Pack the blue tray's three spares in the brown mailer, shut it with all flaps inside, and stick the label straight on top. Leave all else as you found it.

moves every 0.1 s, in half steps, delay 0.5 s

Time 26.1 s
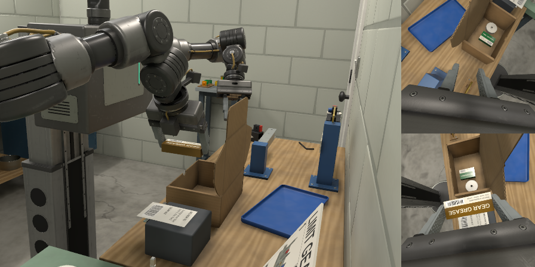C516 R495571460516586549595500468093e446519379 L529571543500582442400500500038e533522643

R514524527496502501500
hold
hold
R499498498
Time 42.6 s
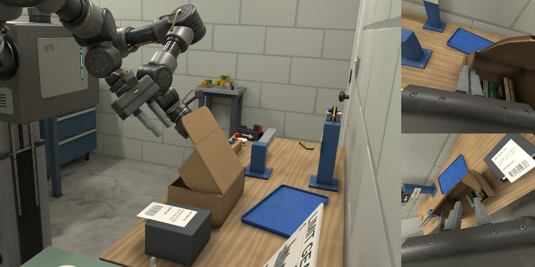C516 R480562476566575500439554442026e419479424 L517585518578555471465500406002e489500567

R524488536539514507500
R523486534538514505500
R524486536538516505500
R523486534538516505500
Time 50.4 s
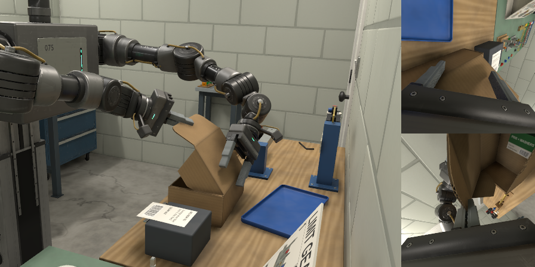C516 R496565499588531536463592513002e418531409 L524594481468570436450430449093e492528567

R501520497485502459500e473584531
R501520497485502461500e480568533
R506520498485502461500e485554529
R506520498485502461500e489546528
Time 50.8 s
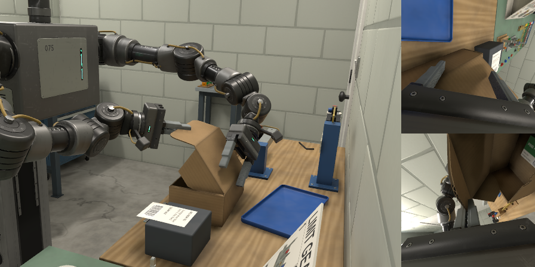C516 R495569499593510535488599504002e411560412 L524594481468570436450430449093e492528567

R506520498485502461500e495540527
R507518497486502463500e500534528
R507516497488502468500
R505512496491502476511
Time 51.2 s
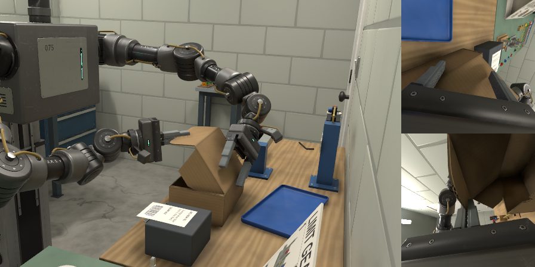C516 R495572499593487535516599495002e406574418 L524594480467570436450430449093e492528567

R503508497493502488500
R501504497496502495500
L500500500
hold
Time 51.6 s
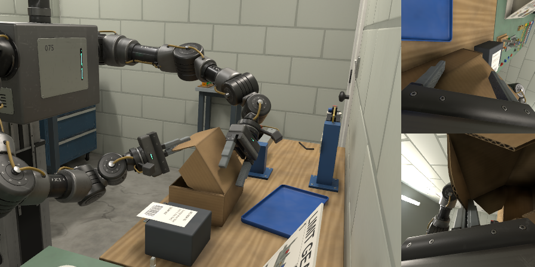C516 R497576498587467537540591486002e406581423 L524594480467569436450430449093e492528567

hold
R502502499501500504505
R502508499506500515500 L500500500499500498500
R502514499510500528509 L498500501499502498500
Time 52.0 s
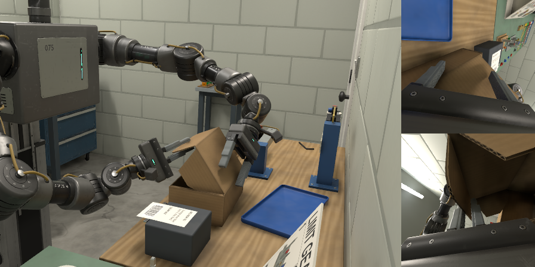C516 R497577498585463538546587483013e406582424 L524594481467569436450430449093e492528567

R502520499514500537500 L499500503499504496500
R502520499515500541504 L496500501499504496500
R500520500513500542500e504474482 L498500501499504496500
R498518501513500540504e508470480 L498500501497504497500
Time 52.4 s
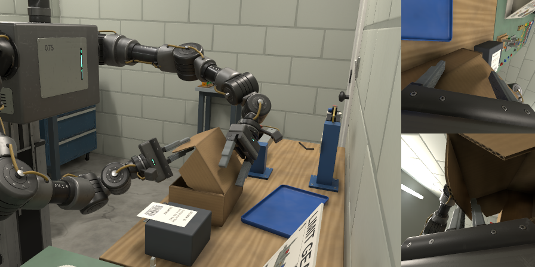C516 R497577498586465537542589485019e405582424 L524594481467570436450430449093e492528567

R496518501513500540500e509466479 L498500501497504497500
R496518501515500541503e509464479 L497502503499504496500
R494514502515500541500e513456478 L497502503499506496500
R494514502513500542503e517446477 L497502503499506496500
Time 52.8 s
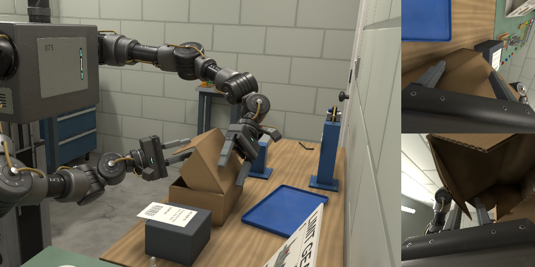C516 R497581498593485535518598494028e405579420 L524594481468570436447431451093e493528568

R494514502513500542500e523436475 L497502503499506496500
R494514502513500542508e527426475 L497502503498506494500
R493518503515500539500e528422479 L497502503498506494500
R491520503515500539508e533416486 L497502503496506495500
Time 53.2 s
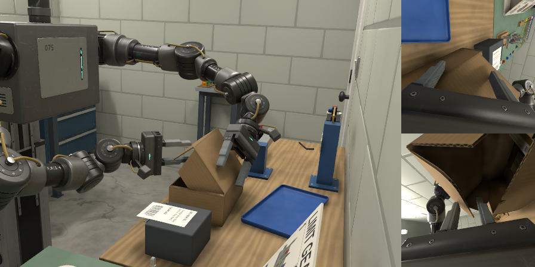C516 R496583499594507534491600504036e406572416 L523594481467570436443431454093e493528569

R489524504513500540500e530422489 L496502501496506495500
R491526503511500536510e526438495 L494504502498508494500
R493530503507500525500e517468500 L494504502497508493500
R494536500506500515504e508494504 L493504503497510493500
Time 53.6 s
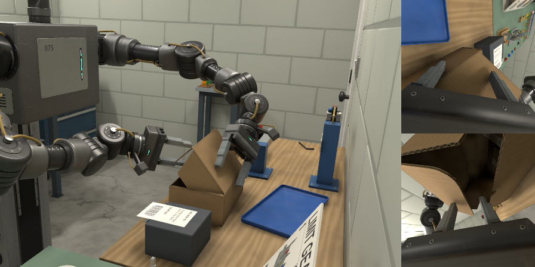C516 R494586499589528536466593513048e411559412 L523594481467570436439433458093e494527570

R492540501 L493504505497512491500
R494540502502500506500 L493506505496514489500
R494540502 L491506505493514488500
R494538502498500501500 L491506505493516486500
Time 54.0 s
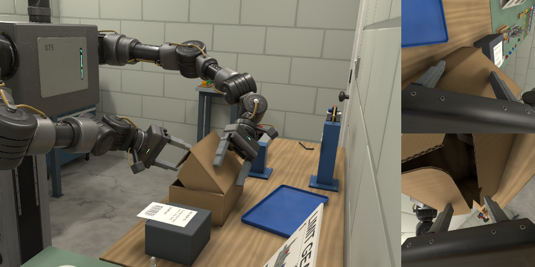C516 R492590500581543539447582520066e415548410 L522594482468569436434435463093e494527571

R491536503497500497500 L490506508493518486500
R489532504499500496500 L490506508493518486500
R491524503499500498500 L494506507494512489500
hold
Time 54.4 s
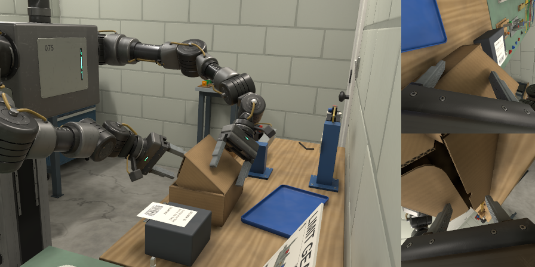C516 R490597500580546539444580521070e414553411 L521595483468570436426439471093e495526573

R502502499500500500500
L498502501
hold
R487496499
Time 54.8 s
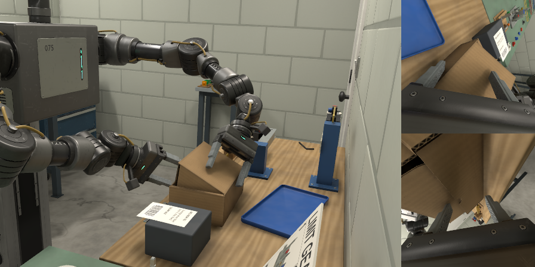C516 R488603501581544539446582520070e411560412 L520596484468570436418446482093e496525576

R462484495 L497500499501502502500
R438478478499500498497 L497504499
R425484453499502496500e423500458 L497512499
R434494426495506491488 L498520501
R460498408491512486500 L498528501
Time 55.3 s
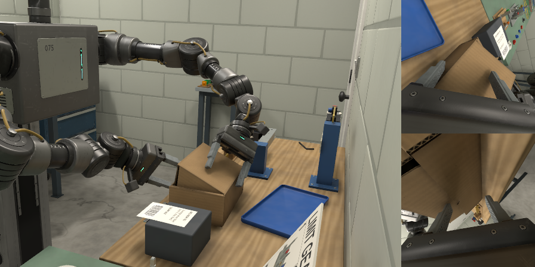C516 R488603501581544539446582520070e411560412 L519596484468570436417446483093e496525576

R481500398486516480490 L500528500
R491500395483518478500 L501528502
R493502394483520477490 L501528502
R493500394485520476500e433510491 L500528500
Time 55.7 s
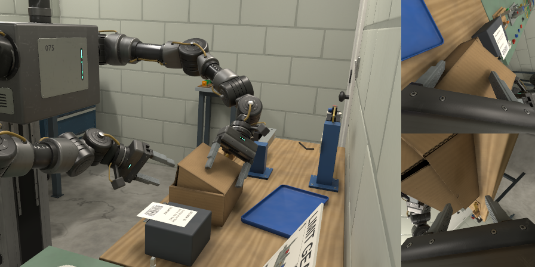C516 R476600495582544537447583519060e397560404 L519597484467569436418445484093e496526575

R491500395485520476490 L498524501
R491500395483518478500 L498518501
R492500405484518480494
R493498419487516483500
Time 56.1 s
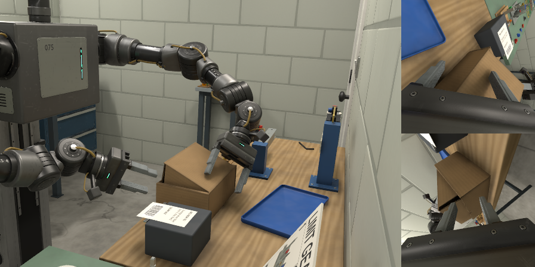C516 R472600475590536525460590516041e379564400 L519601484466569436418445484093e495530574

R495498446491510488500
R498498471495506493500
hold
hold
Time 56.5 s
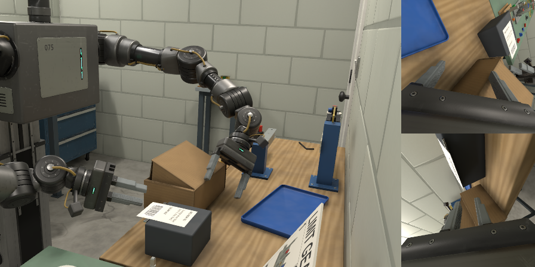C516 R470600454597523510476597510022e368564399 L519605484466569436418445483093e495532574

hold
hold
R483508530506490504500 L504472499500500500481
R467514559511482511500 L506446498499500498461
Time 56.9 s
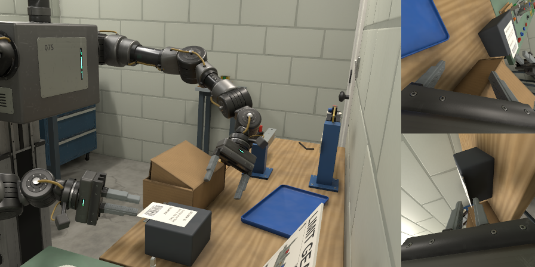C516 R469599445599517502483598506022e365564399 L519605484467569436418445484093e495532574

R449518587514474516500e492490495 L502426506498506488500
R445518597515472518500e494492496 L492428514497512480460
R452520607514472516500e509504501 L491434521495518474466
R467520613514474514500 L488442519494520472466
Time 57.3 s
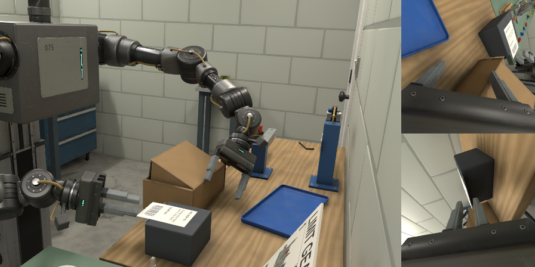C516 R469600446598517504483598507022e365564399 L519604484467569436418445484093e495531574

R492520612511480511500 L486452520495522470500e499428526
R511518609508484510500 L486452520494522468483
R528514605507490506500 L480456520495522470500
R535512600504492505500 L475464518493522470495e497454533
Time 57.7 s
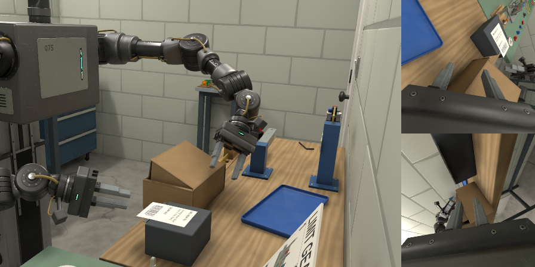C516 R459604465594526523470595512022e364563398 L519590486471572437411455490044e497518579

R539512599503494503500 L463480516493522470500e499466530
R541510594503494503500 L453494511493522470500e500476528
R543508565 L441506509495520470500e497478520
R545504530501498502500 L436512507495520470494
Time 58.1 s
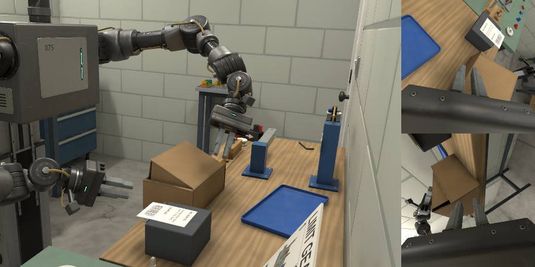C516 R460607486588530535463592514022e374573404 L516580490477575438403475506013e497504585

R546502502 L442514505495518474500e500492511
R543500490 L454512502497516480500e504504511
R542500487 L474510503498510488500
R541502485e529474491
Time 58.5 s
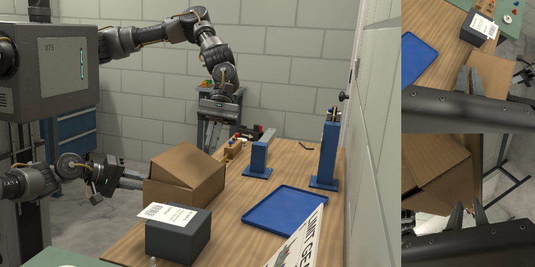C516 R468609504586531539461591515022e388583415 L507578492484576437402496520006e496498591

R543500484
R541500485
R539500485 L499498498
R533500486
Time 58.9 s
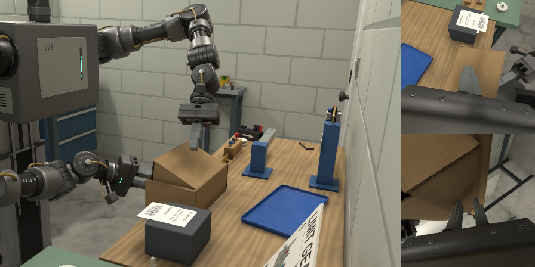C516 R476610503586531540460591515022e395579415 L498581493488577437405511531000e496498593

R522500492
hold
hold
hold
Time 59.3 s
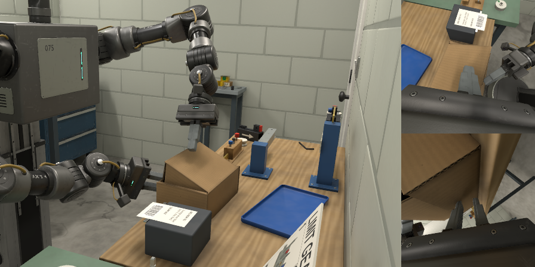C516 R485610500586532540460590515022e400575414 L498581493488577437405511531000e496498593

hold
L500504500
L500510500
L500514500
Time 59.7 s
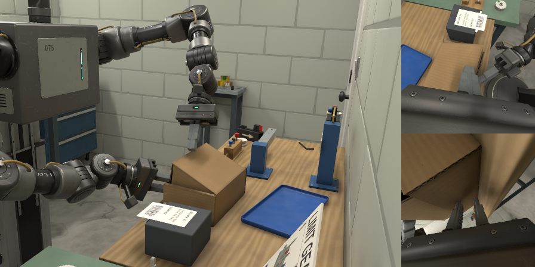C516 R487610499586532540460590515022e401574414 L498581493488577437405511531000e496498593

L500514500
L500514500
L498512501
L498512501
L500516500
L502516499
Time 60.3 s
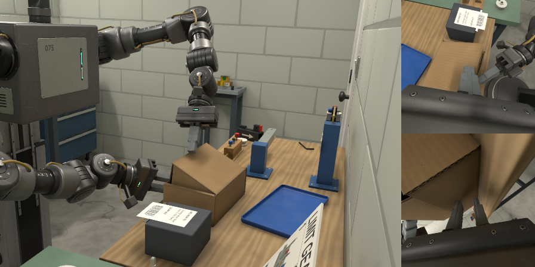C516 R487610499586532540460590515022e401574414 L498583493488577437405511531000e497499592

L502516499
L500514500
L500516500
L500514500
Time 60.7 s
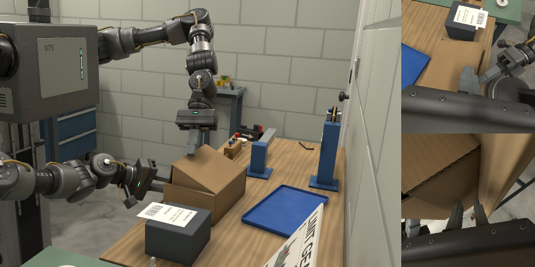C516 R487610499586532540460590515022e401574414 L497585493488577437405511531000e497501592

L500516500
L502514499
L502514499
L502514499
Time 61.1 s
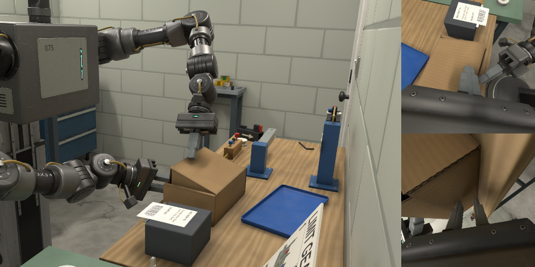C516 R487610499586532540460590515022e401574414 L497588493488577437405511531000e498503592

L500514500
L500514500
L502514499
L502514499
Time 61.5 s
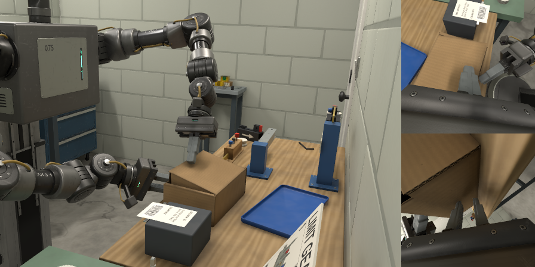C516 R487610499586532540460590515022e401574414 L497591493488577437405511531000e498505591

L502514499
L500514500
L500514500
L500514500
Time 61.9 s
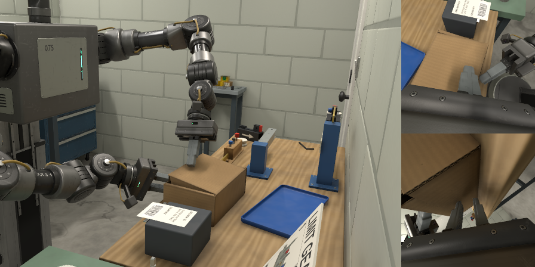C516 R487610499586532540460590515022e401574414 L497593493488577437405511531000e498507591

L500514500
L502514499
L502514499
hold
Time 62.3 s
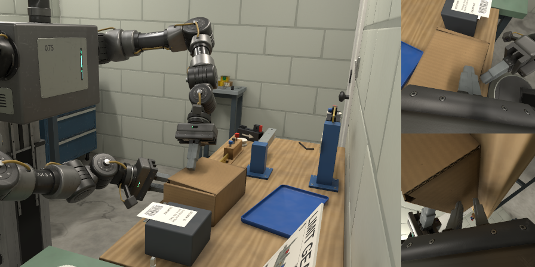C516 R487610499586532540460590515022e401574414 L497595493488577437405511531000e499509591

hold
R474494493 L500482500
R450488480497504499500 L505458502
R443478451493510494500e439498469 L521446509500502500500e495458515
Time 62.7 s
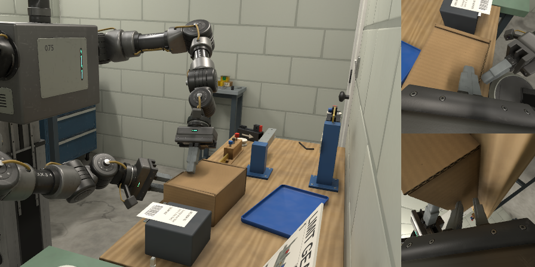C516 R487610499586532540460590515022e401574414 L498598493488577437405511531000e499510590

R454470423492514490500e432490466 L537454518500504500500
R465472406491518488500e427484463 L555470528500506500500
R472476402489520489500e428484467 L566482533500506500500e506510532
R476480402489518489500e435484473 L570488534500508500500
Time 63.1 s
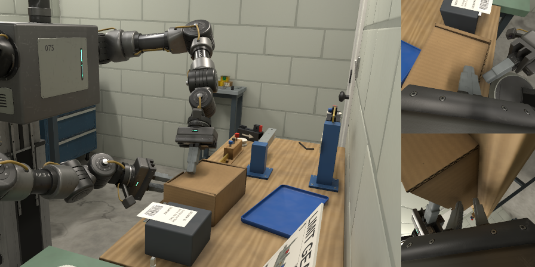C516 R483609498586532539460590514022e397574412 L498595493488577437405511531000e499508591

R482484404489518489500e440482476 L568490534500508500500
R484488406491518488500e446482480 L568488532500508500500
R487492407491518488500e453482483 L562488530500506500500
R489494406491516488500 L557492528500506500500
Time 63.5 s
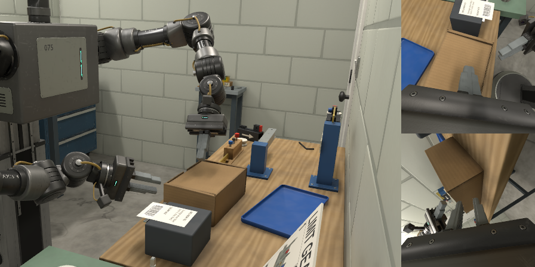C516 R475603481592528527468594513022e384572406 L507588498486577437407511534000e499504596

R490494410490516491500 L545494524
R491494424493514492500 L526496512500502500500
R491496441493512494500
R495496463 L500498500
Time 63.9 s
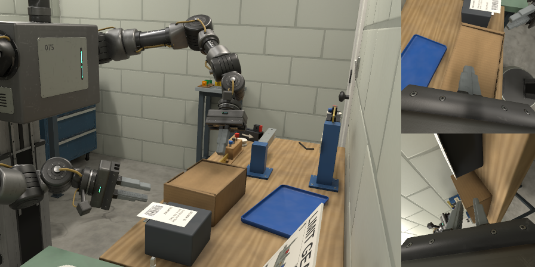C516 R471601460597521513477597510022e373568401 L522585505483577438409511539000e499506598

hold
hold
hold
hold
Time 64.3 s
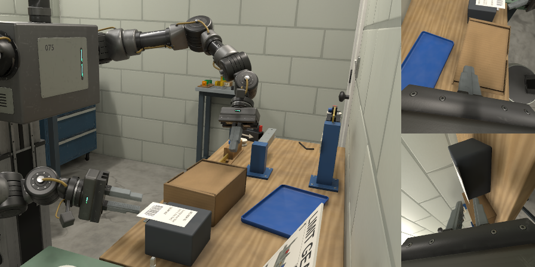C516 R470600447598517504483598506022e366564399 L527585507482576438409511541000e499507598

hold
R513502501
R529504502
R537506501
